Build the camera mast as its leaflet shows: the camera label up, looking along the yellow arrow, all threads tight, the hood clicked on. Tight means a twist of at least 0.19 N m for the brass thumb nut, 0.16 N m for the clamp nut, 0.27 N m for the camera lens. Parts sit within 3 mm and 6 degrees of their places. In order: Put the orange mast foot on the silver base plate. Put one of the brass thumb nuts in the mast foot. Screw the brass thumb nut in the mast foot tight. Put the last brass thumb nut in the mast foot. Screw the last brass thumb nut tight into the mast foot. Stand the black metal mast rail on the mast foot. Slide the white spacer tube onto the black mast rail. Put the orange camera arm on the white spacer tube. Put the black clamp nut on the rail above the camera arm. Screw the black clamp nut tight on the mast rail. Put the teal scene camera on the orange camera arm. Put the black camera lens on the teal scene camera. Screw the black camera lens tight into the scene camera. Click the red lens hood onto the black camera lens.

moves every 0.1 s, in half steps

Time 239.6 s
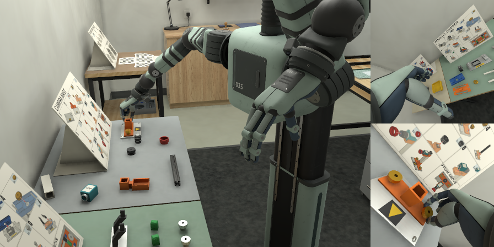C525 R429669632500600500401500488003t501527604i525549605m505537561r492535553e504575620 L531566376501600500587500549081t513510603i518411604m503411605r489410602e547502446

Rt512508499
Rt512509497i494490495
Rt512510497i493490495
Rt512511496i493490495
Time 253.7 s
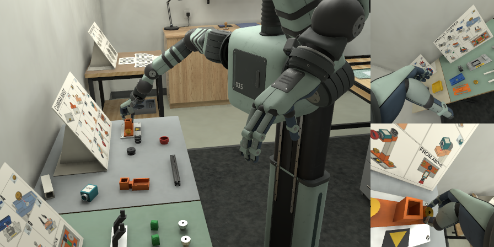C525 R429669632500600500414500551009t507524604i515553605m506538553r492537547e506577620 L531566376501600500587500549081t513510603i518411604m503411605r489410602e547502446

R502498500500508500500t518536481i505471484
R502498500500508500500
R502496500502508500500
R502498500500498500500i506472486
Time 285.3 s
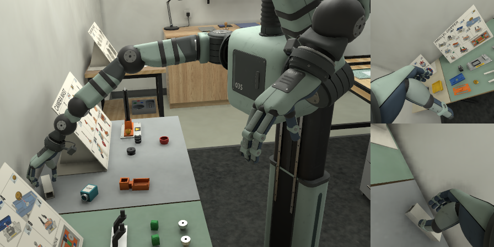C525 R379663502500600501410501457040t512513605i518566605m504566606r489566602e454574539 L531566376501600500587500549081t513510603i518411604m503411605r489410602e547502446

R502500502
R502500502
hold
R504500502
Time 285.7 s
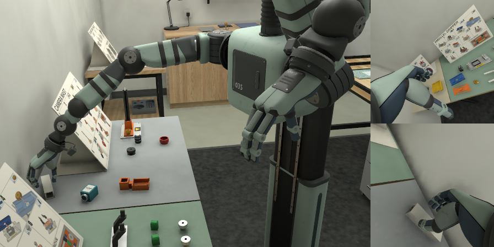C525 R379664502500600501410501457040t512513605i518566605m504566606r489566602e454574539 L531566376501600500587500549081t513510603i518411604m503411605r489410602e547502446

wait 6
R504498502
hold
hold
hold
R504506504498498500500
R505516507
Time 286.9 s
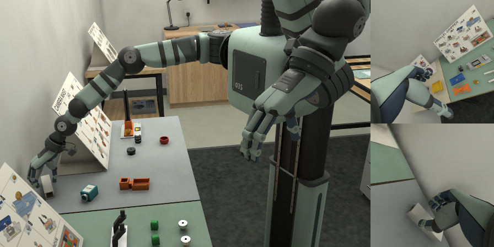C525 R380665503500600500410501457040t512513605i518566605m504566606r489566602e454575540 L531566376501600500587500549081t513510603i518411604m503411605r489410602e547502446

R505524507
R504526504498500502500
R504526502
R502518500
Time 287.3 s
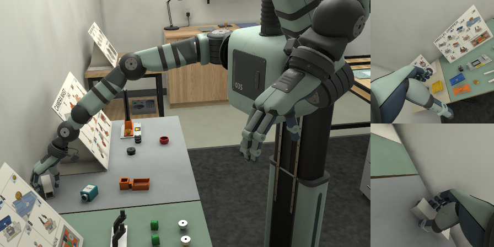C525 R380671504500600500410500456040t512513605i518566605m504566606r489566602e455580539 L531566376501600500587500549081t513510603i518411604m503411605r489410602e547502446

R504508500
hold
hold
R502496502
Rt500503500i500498500m500497500r500498500
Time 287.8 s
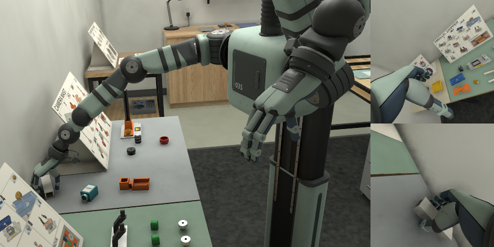C525 R380672504500600500410500456040t512513605i518566605m504566606r489566602e455581539 L531566376501600500587500549081t513510603i518411604m503411605r489410602e547502446

Rt500506500i500495500m500494500r500495500
Ri500495500
Rt500505500i500495500m500494500r500495500
Rt500504500i500494500m500494500r500495500
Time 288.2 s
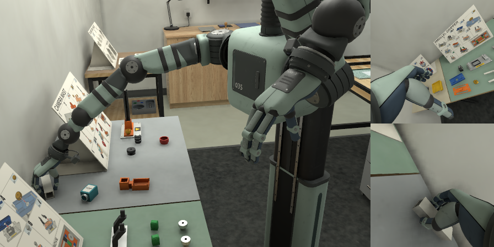C525 R380672504500600500410500456028t513519605i518560605m504559606r489561602e455581539 L531566376501600500587500549081t513510603i518411604m503411605r489410602e547502446

Rt500504500i500495500m500494500r500495500
Rt500499500i500494500m500499499r500495500
Rt500502500i500499500m500498499r500495500
Rt501513497i500494498m500496498r500494500
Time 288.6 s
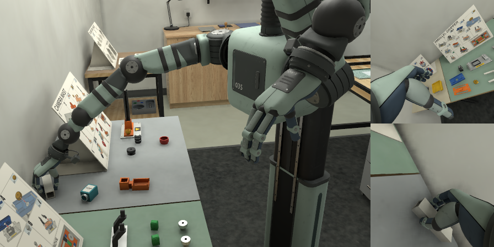C525 R380672503500600500410500456026t513518605i518556606m504556605r489555602e455581539 L531566376501600500587500549081t513510603i518411604m503411605r489410602e547502446

Rt502525492i500490496m500493497r500497499
Rt503530489i499485495m500491497r501496499
Rr501496499
Rt501528490i499484495
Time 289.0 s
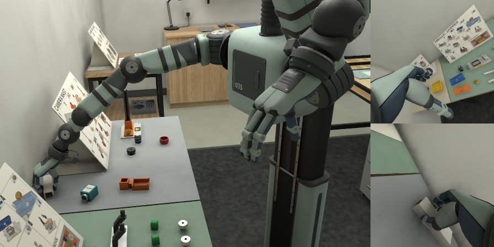C525 R380672503500600500410500456022t514521604i517556605m503555605r490554602e455581539 L531566376501600500587500549081t513510603i518411604m503411605r489410602e547502446

Rm501491497
hold
Rr500496499
Re500512504
hold
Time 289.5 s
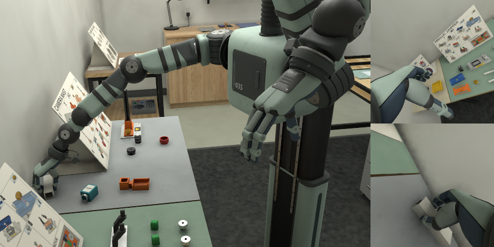C525 R380672503500600500410500456022t514521604i517556605m504555605r489554602e455582540 L531566376501600500587500549081t513510603i518411604m503411605r489410602e547502446

Re501516508
hold
R502498502e505518505
R504492500500498500500t499528490r501495498e503512508
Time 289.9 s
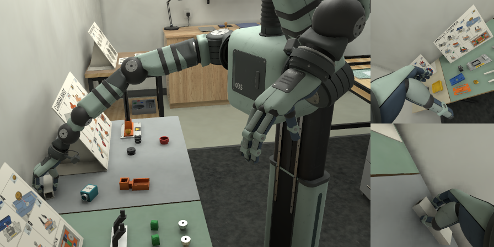C525 R380672503500600500410499456022t514521604i517556605m504555605r489554602e455584542 L531566376501600500587500549081t513510603i518411604m503411605r489410602e547502446

R506466501504496500500
R510432499508490499500
R516400498520478496500
R524382497531466492500
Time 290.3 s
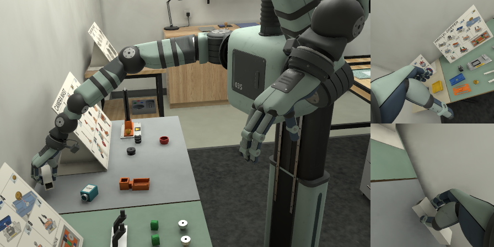C525 R381659504501600507414504449022t514521605i517556605m504555605r490554602e453573546 L531566376501600500587500549081t513510603i518411604m503411605r489410602e547502446

R530384495539458491500
R532396494543454491500
R532406494545454491500
R532414494545454491500
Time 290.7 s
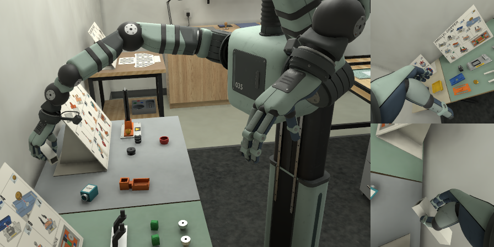C525 R387637503499593537436528429022t514521605i517556605m504555605r490554602e455554538 L531566376501600500587500549081t513510603i518411604m503411605r489410602e547502446

R532418498545454489500
R533420504545456489500
R534422512547456486500
R537422524547456486500t498528489i500485495r500496499e531472440
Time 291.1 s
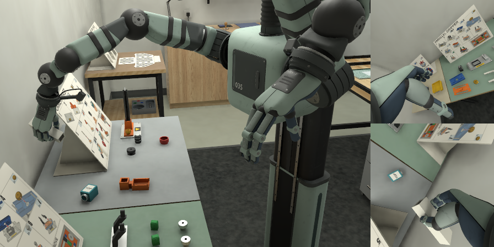C525 R393619505489576565465558426022t514521605i517556605m504555605r490554602e462543525 L531566376501600500587500549081t513510603i518411604m503411605r489410602e547502446

R538422536547460484500
R538424548548462482500
R540426562550464482500
R541428574552466480500
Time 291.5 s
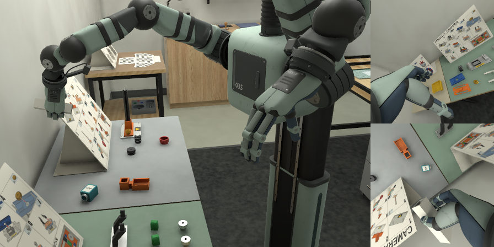C525 R400602515475551582494584446022t512521604i517556605m504555605r489555603e470534517 L531566376501600500587500549081t513510603i518411604m503411605r489410602e547502446

R542432586552470480500
R541434596554472480500
R540440602554474478500e534472484
R539444608552478478500e529476491
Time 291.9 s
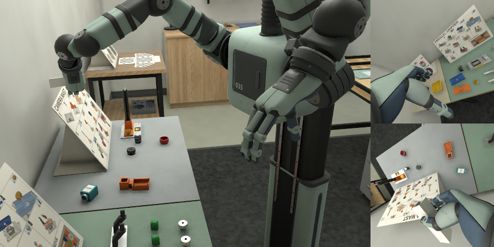C525 R408586535461521590516597484022t512521604i517556605m504555605r489555603e479524513 L532566376501600500587500549081t513510603i518411604m503411605r489410602e547502446

R537448612552478480500e529478493
R538452614552478480500e527480493
R538456616552478480500e522482495
R538460618554476478500e518484498
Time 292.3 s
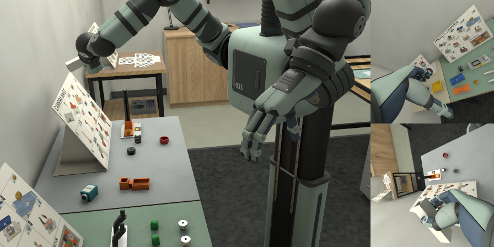C525 R416575559447494585531592525022t512521604i517556605m504555605r489555603e486518513 L531566376501600500587500549081t513510603i518411604m503411605r489410602e547502446

R538466616554472478500t501527489r501494498e510490503
R536474615552470476500
R535482611550468476500
R532490605548464476500
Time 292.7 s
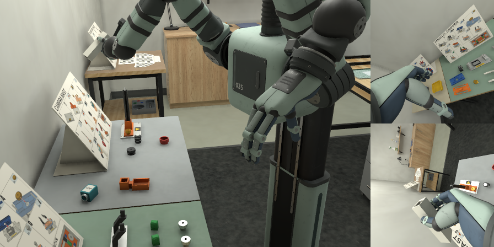C525 R422568583428475564535568565022t512521604i517556605m504555605r489555602e487517514 L532566376501600500587500549081t513510603i518411604m503411605r489410602e547502446

R530502597545462475500
R527514589541460473500e436548522
R523524580539458471500e419570532
R520528570537460473500e407594545
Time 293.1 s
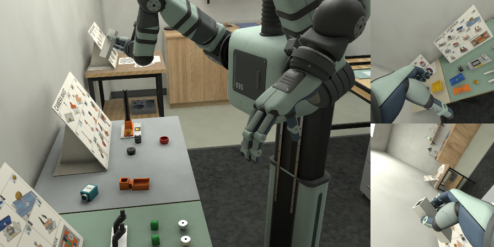C525 R427570602408476531521536591022t512521604i517556605m504555605r489555602e473526520 L532566376501600500587500549081t513510603i518411604m503411605r489410602e547502446

R514528553528468479500
R511526539520476484500
R510524531517482488500
R511522529515482490500
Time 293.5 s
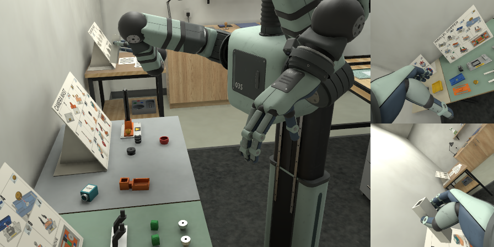C525 R429576611401486508506517598022t512521604i517556605m504555605r489555602e458550529 L531566376501600500587500549081t513510603i518411604m503411605r489410602e547502446

R511524527515484490500e472678534
R509530523511486491500e502698518
R506532517507488493500e528686515
R508534515507490495500t502527490i500486495e543654523
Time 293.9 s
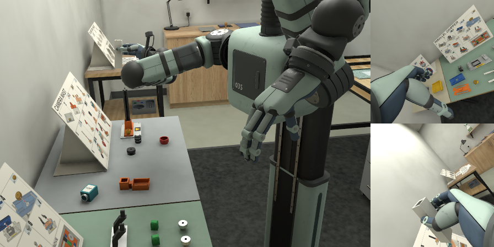C525 R430583615400494497496508600022t512521604i517556605m504555605r489555602e457589535 L531566376501600500587500549081t513510603i518411604m503411605r489410602e547502446

R510534517509490495500e548626531
R510532517509490495500e549598537
R508532517507490495500e544576533
R508542513505492495500e547566519
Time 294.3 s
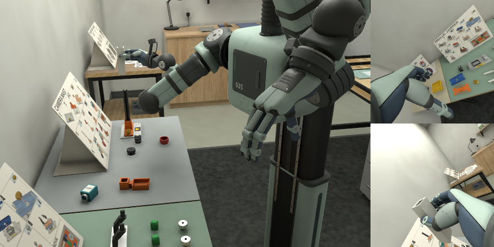C525 R431590619401498489489502599022t513521604i518555605m504555605r489555602e468612543 L531566376501600500587500549081t513510603i518411604m503411605r489410602e547502446

R505552507504496498500e552560496
R504546504e545544485
R504528502502500500500e527524487
R504514500e517514492
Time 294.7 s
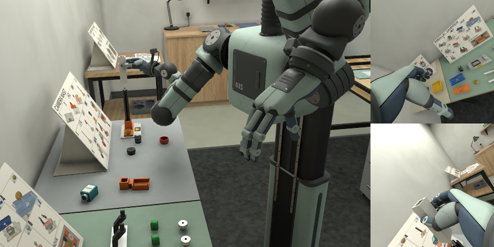C525 R432600620401500487487500599022t513521604i518555605m504555605r489555602e477622542 L531566376501600500587500549081t513510603i518411604m503411605r489410602e547502446

R504510500e515512492
R502506500e513512494
R502504500e513512494
R502504500e514510496
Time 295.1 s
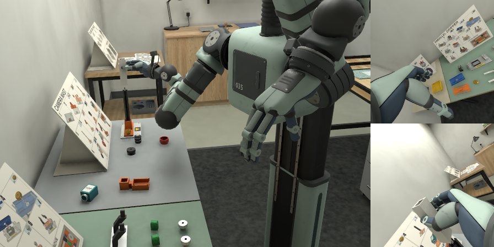C525 R432602620401500487487500599022t513521604i518555605m504555605r489555602e481626541 L531566376501600500587500549081t513510603i518411604m503411605r489410602e547502446

R504502500e514510496
Re516510498
hold
R502500502e510506499
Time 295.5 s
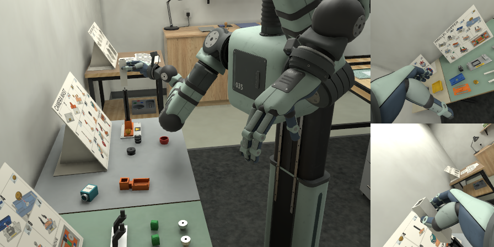C525 R432602620401500487487500599022t513521604i518555605m504555605r489555602e484628541 L531566376501600500587500549081t513510603i518411604m503411605r489410602e547502446

hold
hold
hold
R502500500502502498500
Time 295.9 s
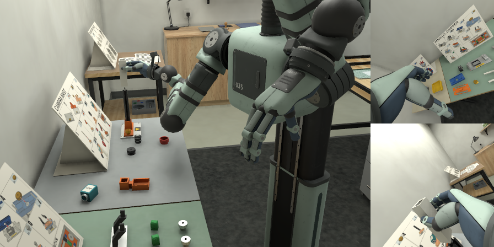C525 R431603620401500487487500599022t513521604i518555605m504555605r489555602e485628541 L531566376501600500587500549081t513510603i518411604m503411605r489410602e547502446

R498504498506502497500
R498506496508502497500
R500508498
R502510500
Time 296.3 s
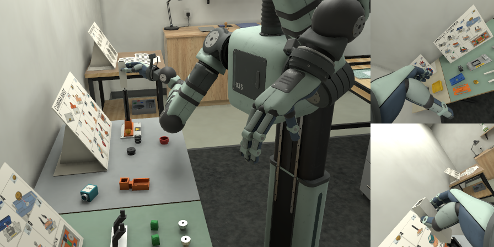C525 R431604619401503488488496599022t513521604i518555605m504555605r489555602e484628539 L531566376501600500587500549081t513510603i518411604m503411605r489410602e547502446

R502510502
R502510502i499486496m500491496r501493497
R504510500
R504510500
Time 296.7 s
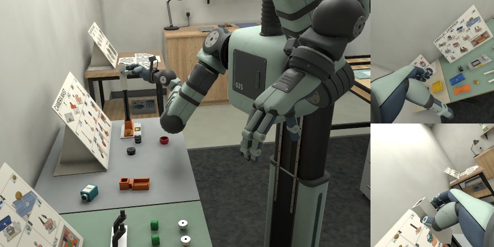C525 R431607619401503488488496599022t513520604i518556605m504555605r490554602e485628538 L531566376501600500587500549081t513510603i518411604m503411605r489410602e547502446

R502510500r500495498
R502510500
R502510500
R502512502
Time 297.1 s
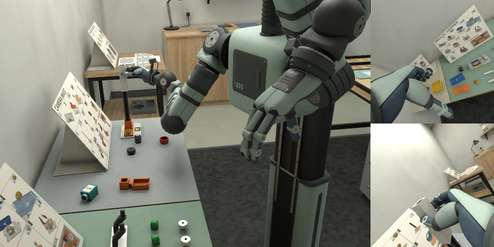C525 R431608619401502488488496599022t514520604i518556605m504555605r489554602e485628537 L532566376501600500587500549081t513510603i518411604m503411605r489410602e547502446

R500498502
hold
hold
R502500502
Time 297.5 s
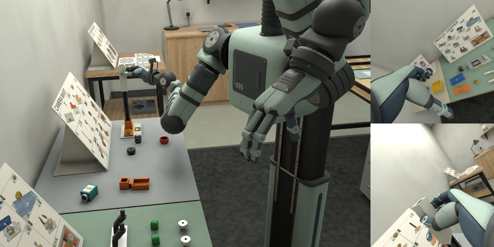C525 R430608619401502488488496599022t514520604i518556605m504555605r489554601e485628537 L531566376501600500587500549081t513510603i518411604m503411605r489410602e547502446

hold
hold
R502498502
R502496502
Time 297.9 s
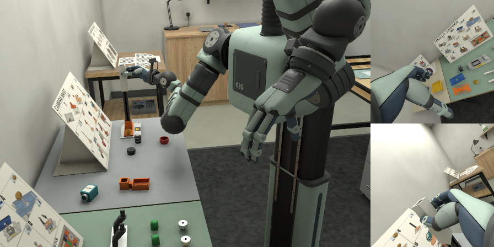C525 R431608619401503488488496599022t514520604i518556605m504555605r489554601e485628538 L532566376501600500587500549081t513510603i518411604m503411605r489410602e547502446

hold
R502494500
hold
Rt499527491r501496498
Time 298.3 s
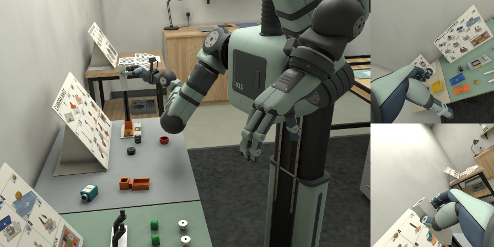C525 R431607619401503488488496599022t514520604i518556605m504555605r489554601e485628538 L531566376501600500587500549081t513510603i518411604m503411605r489410602e547502446

hold
hold
R504500500502500502500
R506504499507500505500t500528490r500497499
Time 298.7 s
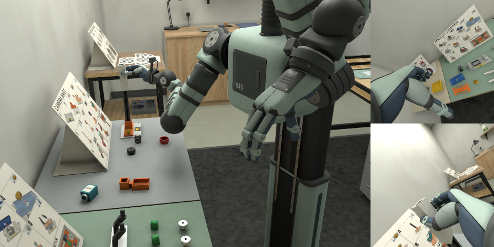C525 R431607619401502488488496599022t513520605i518555605m504555605r490554601e485628538 L531566376501600500587500549081t513510603i518411604m503411605r489410602e547502446

R508508497507500507500
R506510497
R504512500500500502500
R502500502500500500500
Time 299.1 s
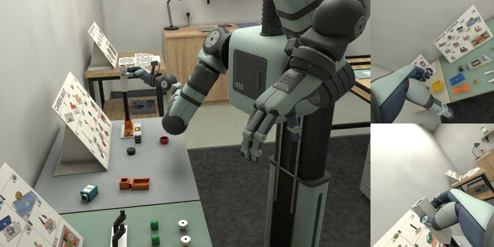C525 R432609619401499488488492599022t514520605i518556606m504555605r490554601e486629537 L532566376501600500587500549081t513510603i518411604m503411605r489410602e547502446

hold
hold
R500500500
hold
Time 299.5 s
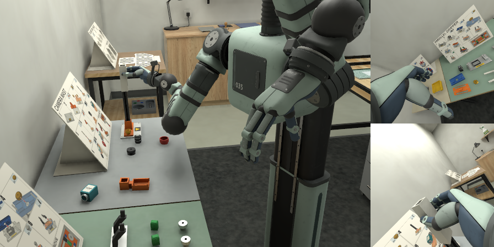C525 R431608619401499488488492599022t513520605i518556606m504555605r490554601e486629537 L531566376501600500587500549081t513510603i518411604m503411605r489410602e547502446

hold
R502498502
R502496502
hold
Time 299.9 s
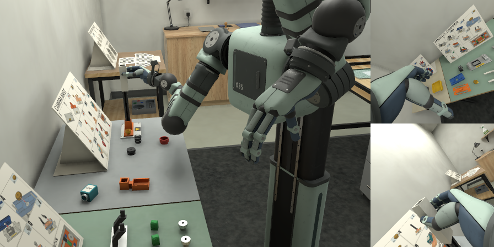C525 R431608619401499488488492599022t513520604i518555606m504555605r490555601e486628537 L531566376501600500587500549081t513510603i518411604m503411605r489410602e547502446

R502494500
hold
hold
hold
R502500502498500500500
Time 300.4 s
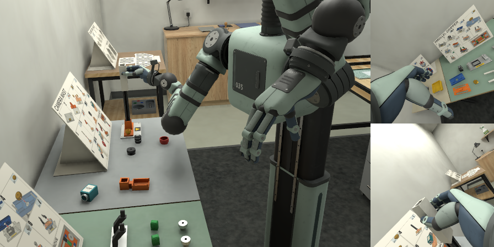C525 R431608619401499488488492599022t513520604i518555606m504555605r490555601e486628537 L531566376501600500587500549081t513510603i518411604m503411605r489410602e547502446

R502502502494498499500
R502506500
R502508500
R504510500
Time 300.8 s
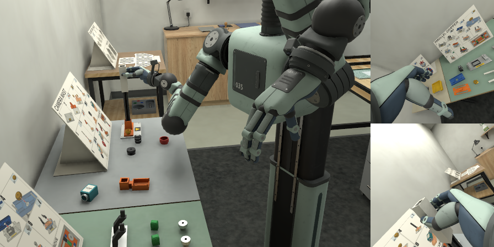C525 R431609619401500487487495599022t513520604i518555606m504555605r490555601e486629537 L531566376501600500587500549081t513510603i518411604m503411605r489410602e547502446

R504510500
R502510500
R502510500
R502508500
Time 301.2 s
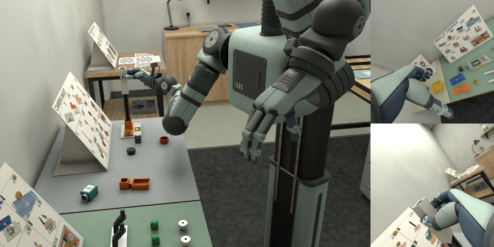C525 R431611619401500487487495599022t513520604i518555606m504555605r490555601e487629537 L531566376501600500587500549081t513510603i518411604m503411605r489410602e547502446

hold
hold
R504520502
R504544502
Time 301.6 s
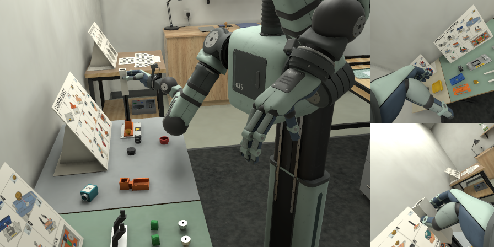C525 R431614619401500487487495599022t513520604i518555606m504555605r490555601e487629536 L531566376501600500587500549081t513510603i518411604m503411605r489410602e547502446

R502552500
R502552500
R502552500
R502552500498500500500
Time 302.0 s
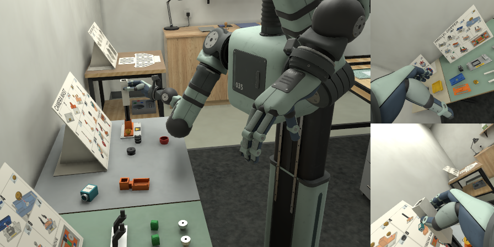C525 R431626619401500487487495599022t513520604i518555606m504555605r490555601e490631536 L531566376501600500587500549081t513510603i518411604m503411605r489410602e547502446

R502552500
R502552502
R502554502
R502548500
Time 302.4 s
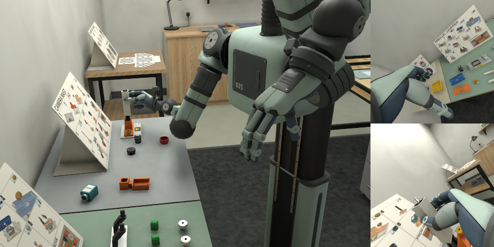C525 R431637619401499487487495599022t512521604i518555606m504555605r490555601e493633537 L531566376501600500587500549081t513510603i518411604m503411605r489410602e547502446

R504528500
hold
R502500500
hold
hold
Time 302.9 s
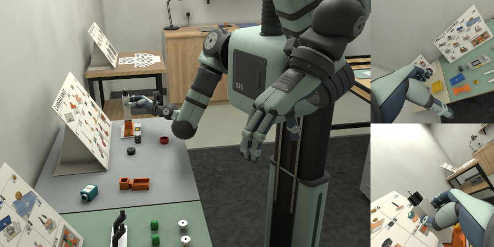C525 R431641619401499487487495599022t512521604i518555606m504555605r490555601e494633537 L531566376501600500587500549081t513510603i518411604m503411605r489410602e547502446

R502502502i499485495r500497500
R502508502
R502510500
R502510500
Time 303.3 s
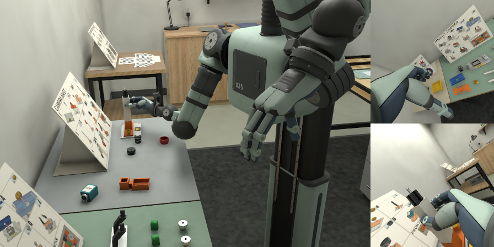C525 R431643619401499487487495599022t512521604i517556606m504555605r489555602e494634538 L531566376501600500587500549081t513510603i518411604m503411605r489410602e547502446

R502512500t501527490r501496499
R502516500
R502500502500500500500
R502498500
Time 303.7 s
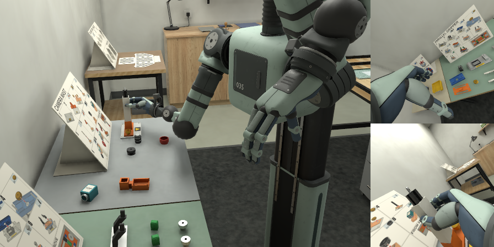C525 R432643619401499487487494599022t514521604i518556606m504555605r490555602e495634538 L532566376501600500587500549081t513510603i518411604m503411605r489410602e547502446

R500500500
hold
hold
hold
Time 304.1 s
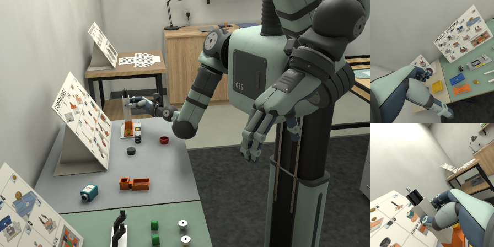C525 R431643619401499487487494599022t513521604i517556606m504555605r490555602e495634538 L531566376501600500587500549081t513510603i518411604m503411605r489410602e547502446

Rt499520494i500489497m500494498r500497499
R502500500t500506499i500497499m500498499r500499500
Rt500499500i500501500m500501500r500501500
hold
Ri500501500m500501500r500501500
Rt500499500i500501500m500501500r500501500
Rt500497500i500503500m500503500r500504500
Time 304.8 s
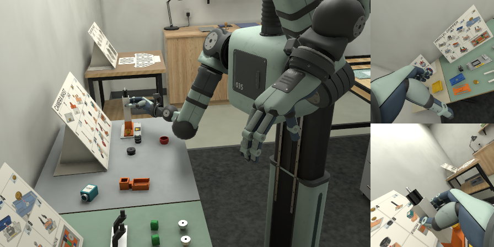C525 R431643619401499487487494599027t514518605i518558606m504557605r490556602e495634538 L531566376501600500587500549081t513510603i518411604m503411605r489410602e547502446

Rt499494500i500507500m500507500r500508500
Rt499494500i500508500m500508500r500509500
Rt499496500i500505500m500506500
hold
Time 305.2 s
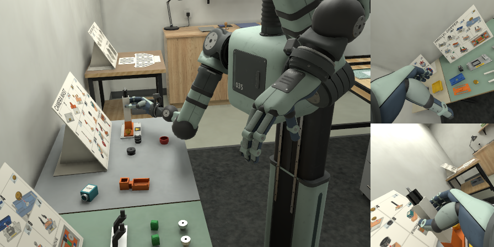C525 R431643619401499487487495599040t513513605i518565606m504565605r490565602e495634538 L531566376501600500587500549081t513510603i518411604m503411605r489410602e547502446

hold
hold
Rt500501500
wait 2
R517492494
R531486488498500500500
